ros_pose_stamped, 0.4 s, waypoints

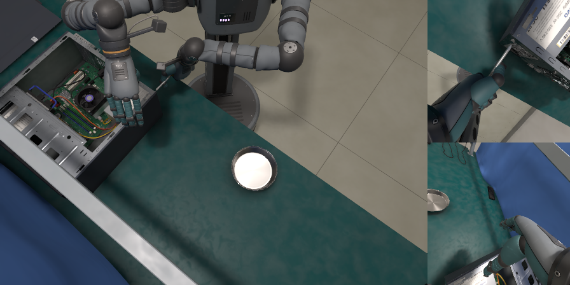R 402 -305 308, 0 0 -100, 100 0 0, 96, tips 15 -12 123, 21 106 124, 4 106 125, -13 107 122, -28 104 102. L 156 -233 119, -76 -47 -45, -45 -12 89, 0, tips 67 -89 58, 21 -42 63, 8 -37 60, -7 -33 64, -13 -30 60. Camera 807 -176 1034, -35 7 -93, 13 99 2
right_pose: {position: {x: 0.4024, y: -0.3051, z: 0.3081}, orientation: {x: -0.707, y: -0.707, z: 0.000, w: 0.002}}
right_gripper: {position: 0.0960}
right_thumb: {thumb_x: 0.0149, thumb_y: -0.0120, thumb_z: 0.1231}
right_index: {index_x: 0.0211, index_y: 0.1056, index_z: 0.1242}
right_middle: {middle_x: 0.0039, middle_y: 0.1063, middle_z: 0.1253}
right_ring: {ring_x: -0.0126, ring_y: 0.1067, ring_z: 0.1216}
right_little: {little_x: -0.0282, little_y: 0.1044, little_z: 0.1022}
left_pose: {position: {x: 0.1556, y: -0.2335, z: 0.1195}, orientation: {x: 0.714, y: -0.463, z: -0.224, w: 0.475}}
left_gripper: {position: 0.0000}
left_thumb: {thumb_x: 0.0666, thumb_y: -0.0892, thumb_z: 0.0577}
left_index: {index_x: 0.0214, index_y: -0.0419, index_z: 0.0634}
left_middle: {middle_x: 0.0078, middle_y: -0.0370, middle_z: 0.0601}
left_ring: {ring_x: -0.0069, ring_y: -0.0330, ring_z: 0.0643}
left_little: {little_x: -0.0135, little_y: -0.0301, little_z: 0.0600}

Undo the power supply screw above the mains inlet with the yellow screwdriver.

right_pose: {position: {x: 0.4026, y: -0.3046, z: 0.3078}, orientation: {x: -0.707, y: -0.707, z: 0.000, w: 0.002}}
left_pose: {position: {x: 0.1610, y: -0.2359, z: 0.1156}, orientation: {x: 0.737, y: -0.466, z: -0.215, w: 0.439}}
left_thumb: {thumb_x: 0.0614, thumb_y: -0.0923, thumb_z: 0.0559}
left_index: {index_x: 0.0194, index_y: -0.0419, index_z: 0.0634}
left_middle: {middle_x: 0.0026, middle_y: -0.0457, middle_z: 0.0666}
left_ring: {ring_x: -0.0097, ring_y: -0.0355, ring_z: 0.0603}
left_little: {little_x: -0.0109, little_y: -0.0299, little_z: 0.0603}
